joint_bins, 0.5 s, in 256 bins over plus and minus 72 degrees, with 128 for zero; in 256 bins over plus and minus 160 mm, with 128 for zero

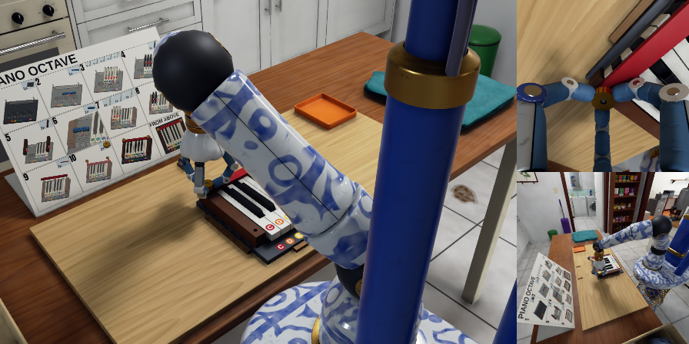R joints -36 43 -57 104 43 58 129, 517 -41 68, 0 1 -100, -98 -21 -1, 20, tips 0 -18 132, 16 10 132, -15 8 132. Torso joints 477. Base. Camera -242 447 765, 62 -51 -59, -65 -76 -2

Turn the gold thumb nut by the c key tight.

125 131 123 128 132 131 147 52 128 122 130 134 132 129 121 132 130 128 128 128 128
